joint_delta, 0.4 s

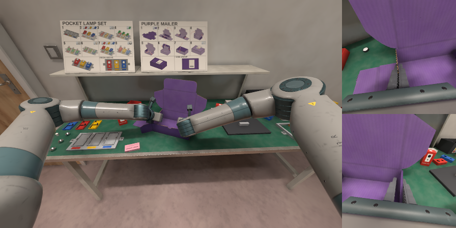R joints 103 8 -120 107 38 -83 123, 723 -10 41, 84 -12 -52, -16 -99 -2, 19. L joints 91 47 -103 111 38 -56 74, 746 211 19, 74 -14 -66, -18 -98 0, 2. Torso joints 550. Base. Camera 137 18 493, 81 16 -57, 19 -98 0

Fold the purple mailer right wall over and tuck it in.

R498505505494512514490498 L495494492485521509488498 T499 B500500500
